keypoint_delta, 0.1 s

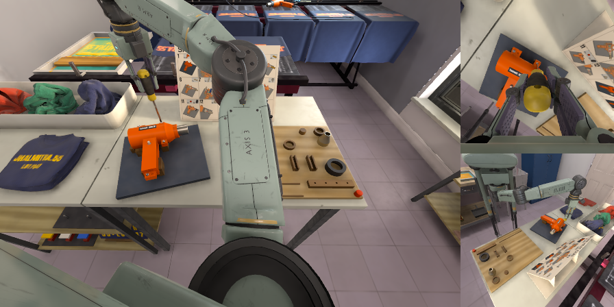R -270 301 546, -4 100 5, 72 0 70, 30. Base. Head 20 50. Camera 537, 0 77 64, 100 0 0

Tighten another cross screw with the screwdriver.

R501500502520500489472500499 B500500500
